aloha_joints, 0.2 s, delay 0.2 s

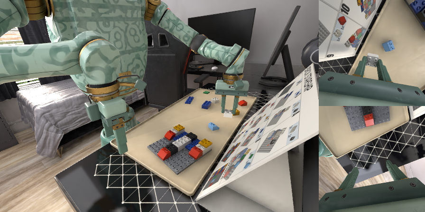R joints 55 44 -71 110 96 -110 13, 401 -199 136, -1 0 -100, 99 -10 -1, 80. L joints 46 34 -54 81 85 -104 1, 491 252 73, 1 -1 -100, -91 -40 0, 30. Torso joints 388. Base. Camera 730 -321 372, -69 59 -42, 67 74 -7
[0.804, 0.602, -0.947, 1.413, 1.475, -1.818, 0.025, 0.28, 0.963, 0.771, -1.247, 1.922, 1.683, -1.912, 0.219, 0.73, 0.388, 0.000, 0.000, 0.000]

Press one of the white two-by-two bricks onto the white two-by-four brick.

[0.842, 0.440, -1.052, 1.475, 1.472, -1.920, 0.103, 0.19, 0.963, 0.771, -1.247, 1.922, 1.683, -1.911, 0.219, 0.73, 0.388, 0.000, 0.000, 0.000]
